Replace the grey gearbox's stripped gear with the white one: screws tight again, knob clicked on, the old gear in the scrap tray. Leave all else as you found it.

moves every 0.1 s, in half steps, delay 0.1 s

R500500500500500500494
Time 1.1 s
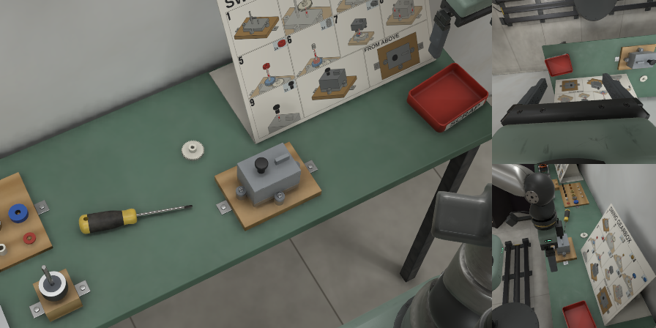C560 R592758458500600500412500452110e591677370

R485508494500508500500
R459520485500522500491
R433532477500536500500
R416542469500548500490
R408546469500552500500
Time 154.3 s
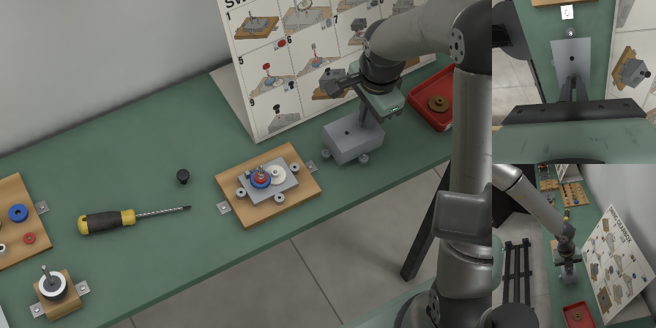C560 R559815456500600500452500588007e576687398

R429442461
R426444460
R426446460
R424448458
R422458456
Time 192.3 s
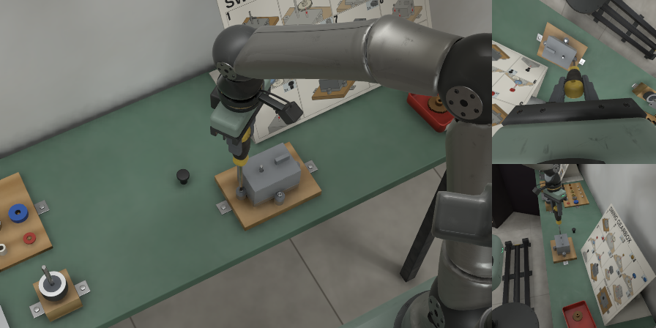C560 R503784425501600501444501417031e568681381

R500508500500602500500
R500508500500604500500
R500508500500604500500
R500508500500606500500
R500508500500606500500
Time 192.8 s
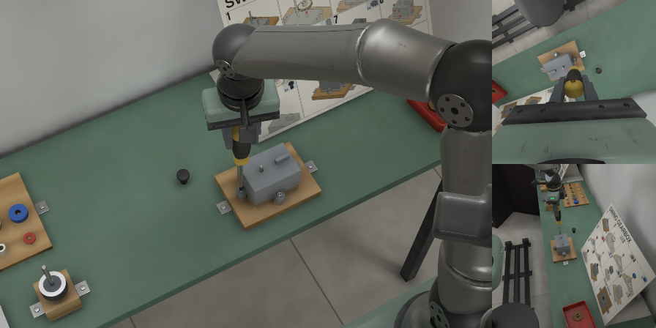C560 R503784425501600499400501499031e565681379

R500508500500606500500
R500508500500606500500
R500508500500606500500
R500508498500606500500
R500508498500606502500
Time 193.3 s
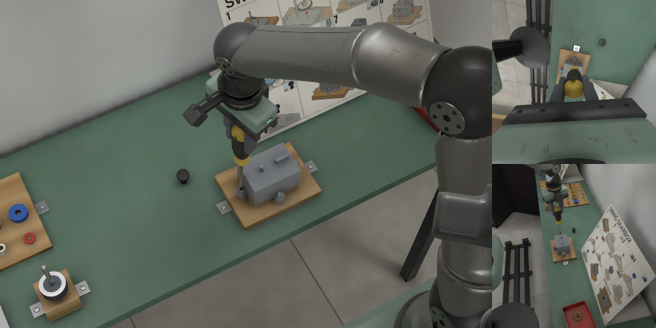C560 R503784425501600499444502583031e563681376

R500508500500608502500e499500496
R500508500500600500500
R500508500500564500500
R500508500
R500508500500508500500
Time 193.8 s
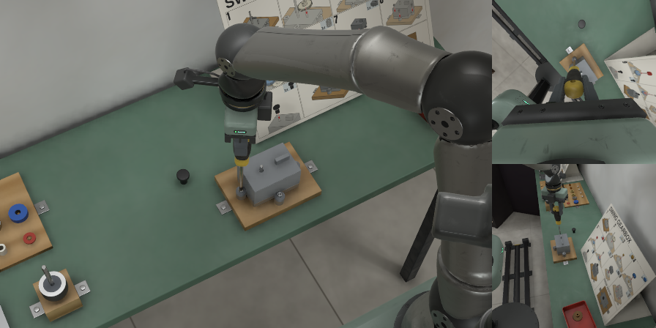C560 R503784425500600499506501600031e563680375

hold
hold
R500494500500502500500
R500484500500490500500
R501480496500452500500
R503488491500412500500
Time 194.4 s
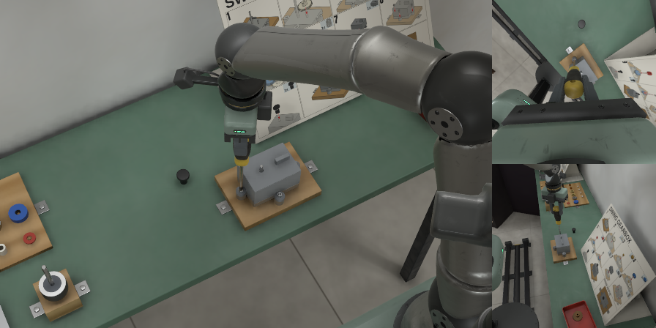C560 R503782424500600499498501600031e564680374

R506498485500396500500
R507498479498392500500
R508496472498392500500
R510498472498392500500
R512496474500392500500
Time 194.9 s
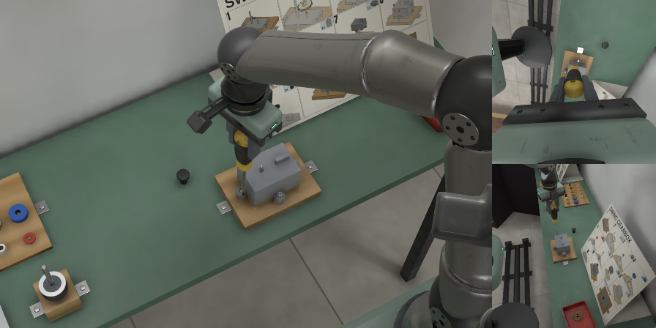C560 R504781419500600499415501553031e567679371

R513496478500392500500
R512496484500390500500
R514498489500390498500
R517498495500392498500
R520498501500392500500
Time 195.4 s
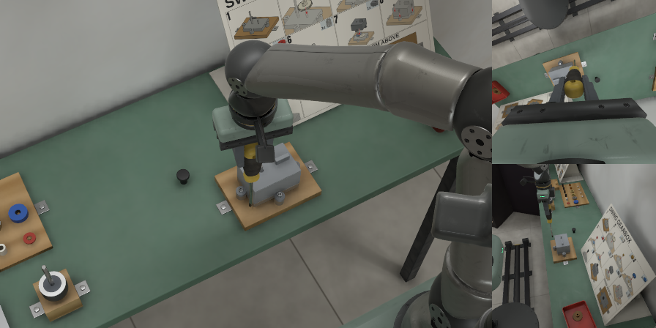C560 R508781414502600500412502453031e571677367

R524498508500390500500
R525498514500390500500
R526498520500392500500
R528496520500392500500
R526498520500392498500
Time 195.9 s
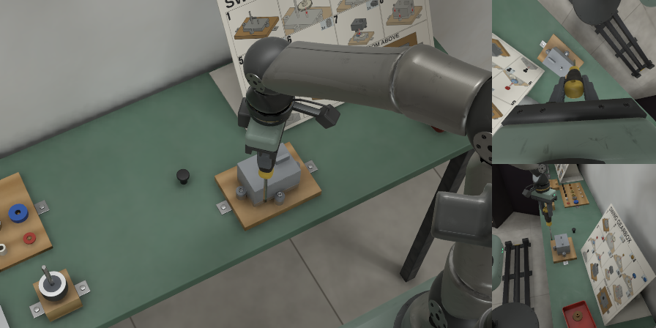C560 R515780418501600501496501400031e574677365

R523498518500392498500
R517498515500390500500
R512498508500398500500
R505500503500438500500
R500500502500478500500
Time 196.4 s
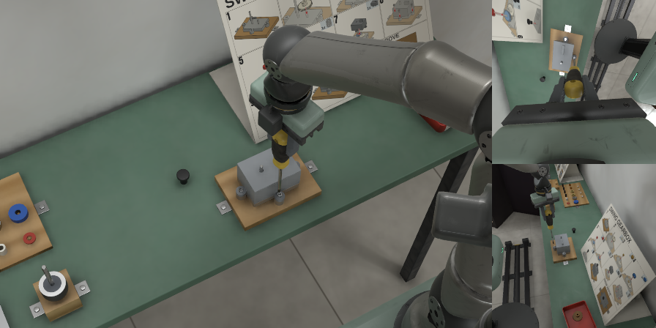C560 R520780421500600501580501440031e575676365

hold
hold
hold
R502508502500490500500
R503516506500482502500
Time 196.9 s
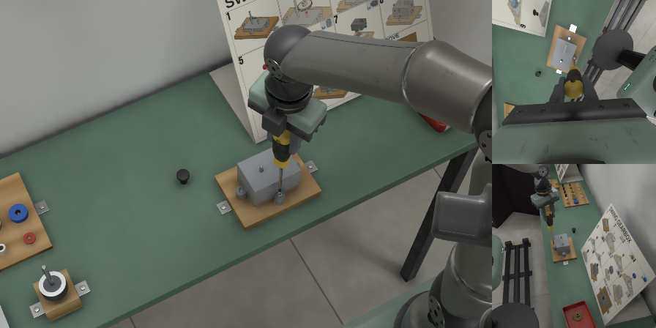C560 R520780422500600501584501446031e575677365

R503522504500488500500
R502522502500504500500
R500514500500546500500
R500508500502590500500
R500508500502610500500
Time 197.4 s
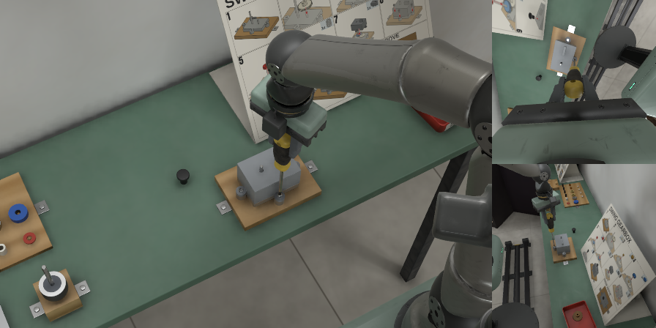C560 R520783422500600501565501424031e574677367

R500508500500614500500
R500508500500614500500
R500508500500614500500
R500508500500614500500
R500508500500616500500
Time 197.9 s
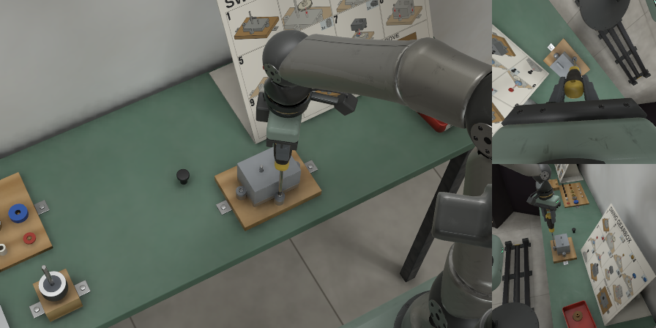C560 R520784422501600500464501407031e573677367

R500508498502614500500
R500508500502614500500
R500508500500614502500
R500508500500614502500
R500508500502614500500
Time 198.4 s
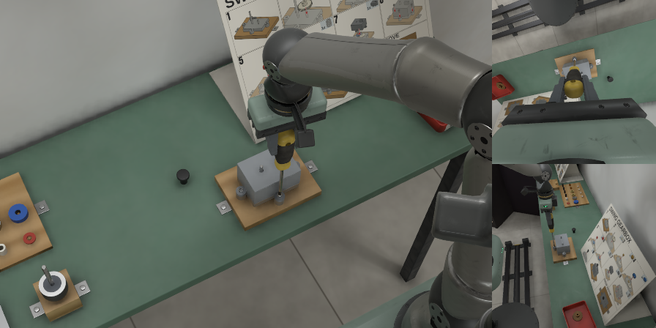C560 R520784422501600499401501487031e572677367

R498508500500614500500
R500508500500614500500
R500508500502614500500
R500508500502614500500
R500508500500614502500
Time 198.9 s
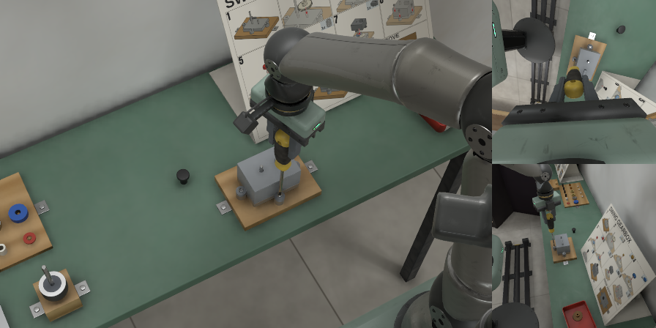C560 R520784422500600498441502581031e572677367

R500508500502614502500
R498508500502614500500
R498508502500614500500
R500508502500608500500
R500508500502568500500
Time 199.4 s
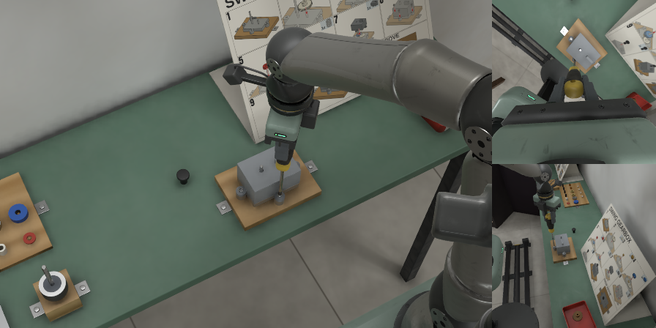C560 R520784422499600499542502591031e572677366

R500508498502524500500
hold
hold
R500496500500500500504
R500486500500492500500
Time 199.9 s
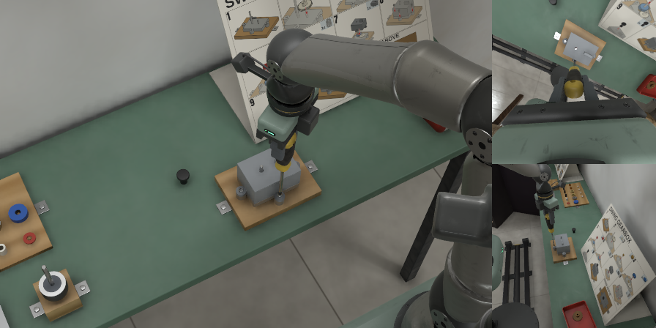C560 R520783422499600499551501586031e572677366

R500486500500452500500
R500492500500410500500
R500498500500392500500
R500500500500390500500
R500500500500388500500
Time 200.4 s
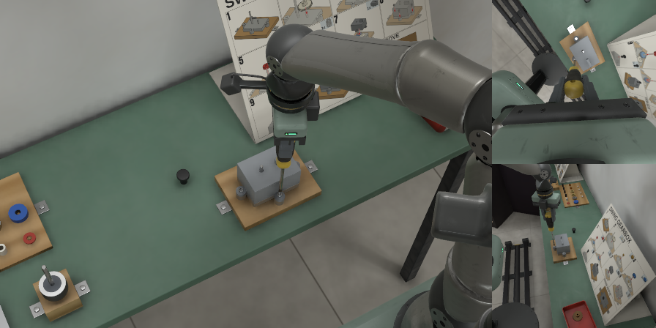C560 R520782422500600499476501597031e573677365

R500500500498388500500
R500500500498388500500
R500500500500388500500
R500500500500388500500
R500500500500388500500
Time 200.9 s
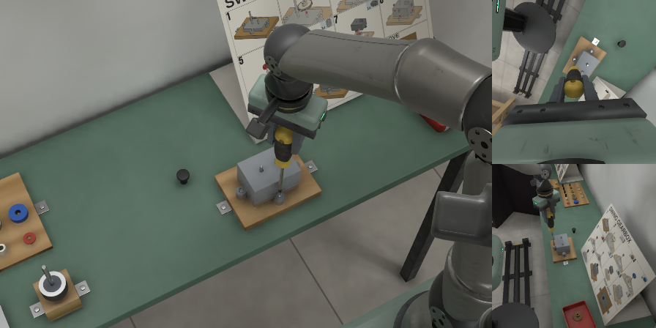C560 R520782422501600499403501525031e572677366

R500500502500388500500
R500500500500388500500
R500500500500388500500
R500500500500388500500
R500498500500388500500
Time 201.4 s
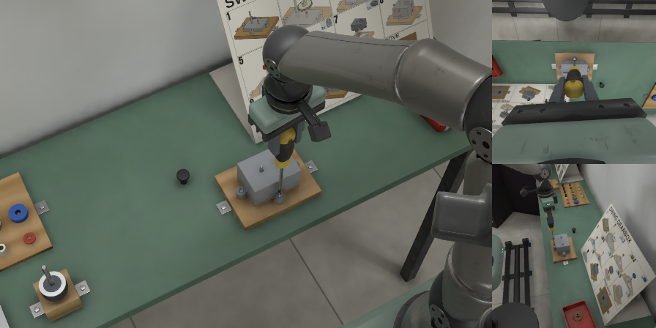C560 R520782422501600500431501427031e573677366

R500500500500388500500
R500500500500388500500
R500500500500386500500
R502500500500388500500
R500500500500388500500e509498505
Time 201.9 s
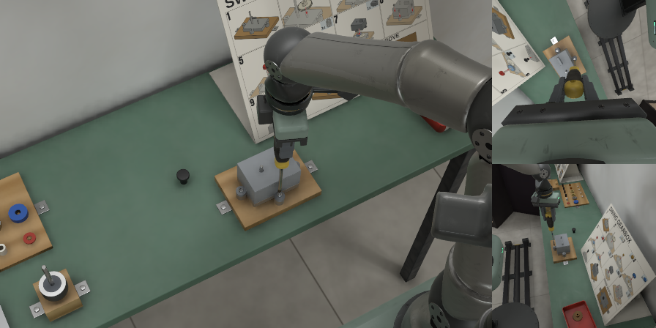C560 R520782422500600501531501405031e574677365

R500500500500388500500
R500502502500396500500
R498512498500434500500
R500518500500486500500
R502514500500546500500
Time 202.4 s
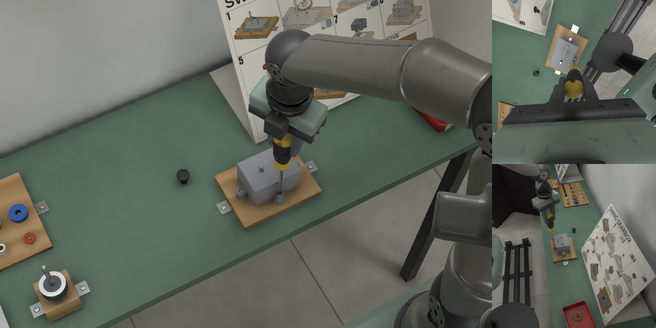C560 R520784422500600501585501447032e574677368

R500508500500592500500
R500508500500610500500
R500508500500614500500
R500508500500616500500
R500508500500616500500
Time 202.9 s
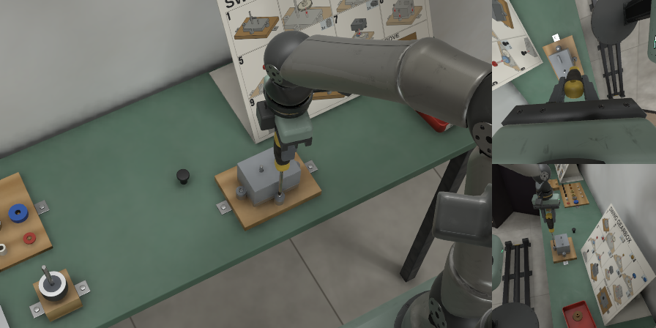C560 R520784422501600501504501400031e573677368

R500508500500616500500
R500508500502616502500
R500508500502616500500
R500508500500616500500
R500508500500616500500
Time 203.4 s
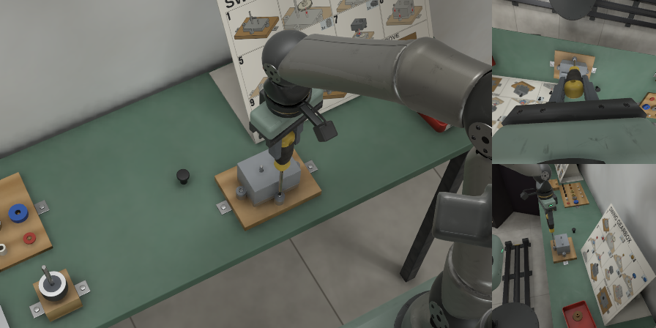C560 R520784422502600500413502450031e572677368

R500508500500616502500
R500508500500616500500
R500508500500616500500
R500508500502616500500
R500508500502616502500
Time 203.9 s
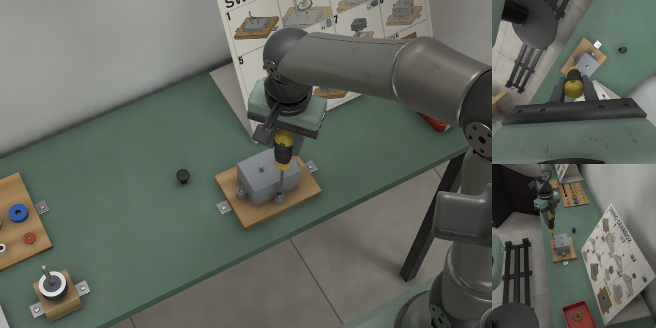C560 R520784422501600499416502554031e572677367

R500508500500616500500
R500508500500616500500
R500508500500616500500
R500508500502616500500
R500508500500616500500
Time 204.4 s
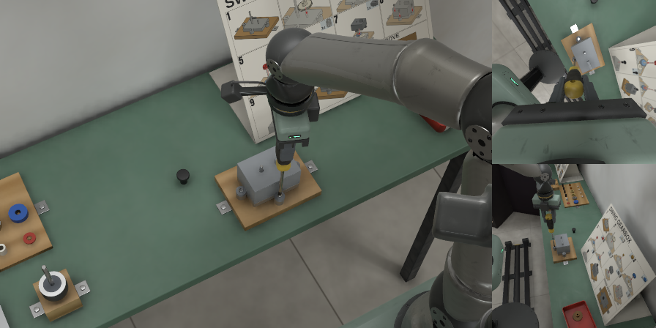C560 R520784422499600499508501600031e572677366

R500508500500608500500
R500508500502568500500
R500508500502526500500
hold
hold
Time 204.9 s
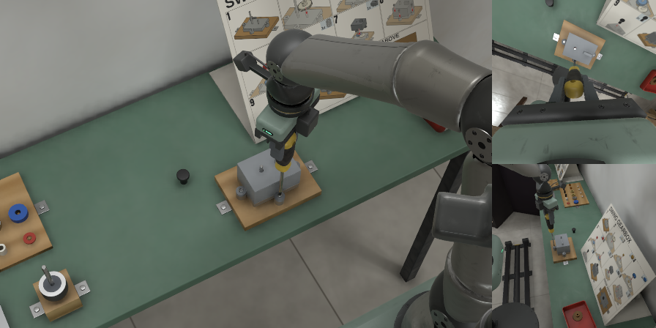C560 R520784422499600499556501583031e572677366

R500496500
R500486500500492500500
R500486500500454500500
R500492500500412500500
R500498502500392500500
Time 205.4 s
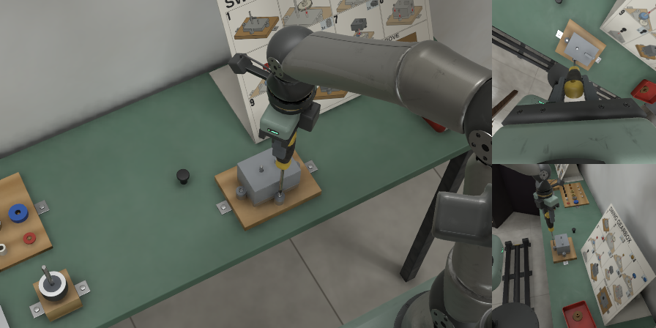C560 R520782422499600499525501597031e573677365

R500500500500388500500
R500500500500388500500
R500500500498388500500
R500500500498388500500
R500500500500388500500
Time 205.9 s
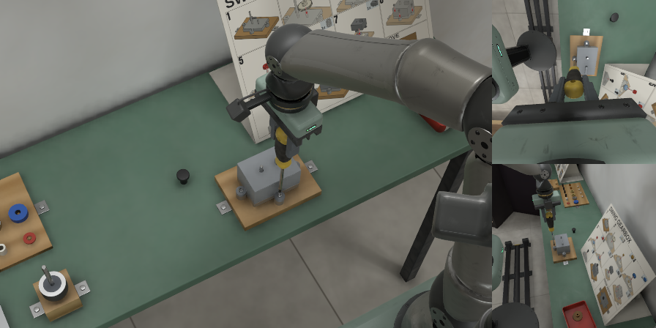C560 R520782422500600498427501568031e572677366

R500500500500386500500
R500500500500386500500
R500500500500388500500
R500498500500388500500
R500500500500388500500
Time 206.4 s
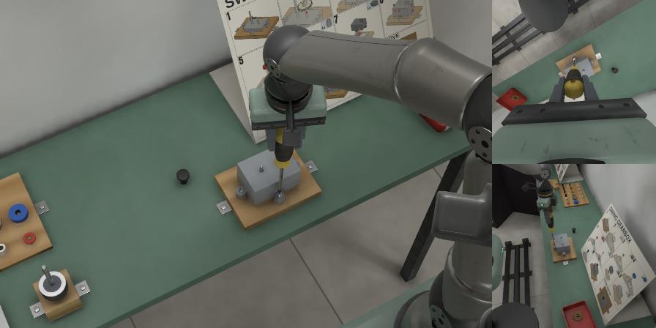C560 R520782422501600500405501468031e573677366

R500500500500388500500
R500500500500388500500
R500500500500388500500
R500500500500388500500
R500500500500388500500
